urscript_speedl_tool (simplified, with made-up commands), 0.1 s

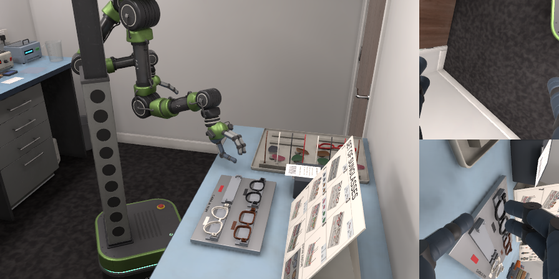R 89 681 1244, 61 53 -59, 48 -84 -25, 34, tips 0 -26 145, 12 25 147, -12 25 147. L -256 733 1993, 54 84 1, -84 54 -7, 126, tips 0 75 145, 12 -74 147, -12 -74 147. Base. Camera 1652, -1 44 90, 100 2 0

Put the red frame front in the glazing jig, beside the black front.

right: speedl(in_tool([0.184, 0.076, 0.026, 0.18, 0.67, -1.15]), a=5)
right: rq_move(186)
right: set_thumb([0.000, 0.000, 0.000])
right: set_index([0.000, 0.000, 0.000])
right: set_middle([0.000, 0.000, 0.000])
left: speedl(in_tool([0.000, 0.000, 0.000, 0.00, 0.00, 0.00]), a=5)
left: rq_move(0)
left: set_thumb([0.000, 0.000, 0.000])
left: set_index([0.000, 0.000, 0.000])
left: set_middle([0.000, 0.000, 0.000])
set_base([0.000, 0.000, 0.00])
